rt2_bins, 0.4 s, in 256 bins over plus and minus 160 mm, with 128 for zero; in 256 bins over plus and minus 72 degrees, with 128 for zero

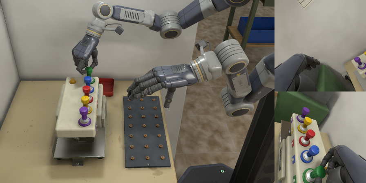R 637 -168 990, 0 0 -100, 68 73 0, 13, tips 17 27 106, 17 66 108, 7 43 74, -10 40 66, -22 39 59. L 467 190 1138, 47 0 -88, -88 -1 -47, 96, tips 15 12 123, 21 -106 124, 4 -106 125, -13 -107 122, -28 -104 102. Base. Camera 610 818 1661, -13 -78 -62, -99 14 4

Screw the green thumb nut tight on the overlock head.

0 129 128 128 128 128 131 231 128 130 128 128 125 127 128 128 124 128 128 124 129 129 125 128 128 128 128 128 128 0 128 128 128 128 128 128 128 128 128 128 128 128 128 128 128 128 128 128
